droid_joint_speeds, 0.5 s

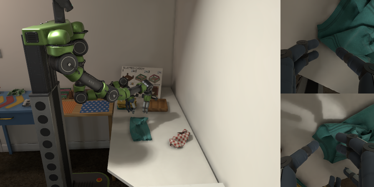R joints -40 41 49 22 -64 144, 558 224 82, -10 -9 -99, -31 -95 11, 30, tips 0 -24 146, 12 23 147, -12 23 146. L joints 13 -10 118 39 -88 113, 440 232 77, 9 0 -100, 53 -85 5, 30, tips 0 24 145, 12 -23 147, -12 -23 146. Torso joints 641. Base. Camera 427 -1431 914, 5 92 -38, 100 -5 0

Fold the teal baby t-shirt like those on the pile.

[-0.01, 0.06, -0.22, 0.03, 0.15, -0.06, 0.75, 0.000, -0.002, 0.000, 0.000, 0.002, 0.000, 0.000, 0.000, 0.000, 0.01, -0.01, -0.09, 0.00, 0.07, -0.08, 0.77, 0.000, 0.000, 0.000, 0.000, 0.000, 0.000, 0.000, 0.000, 0.000, 0.000, 0.000, 0.000, 0.000]
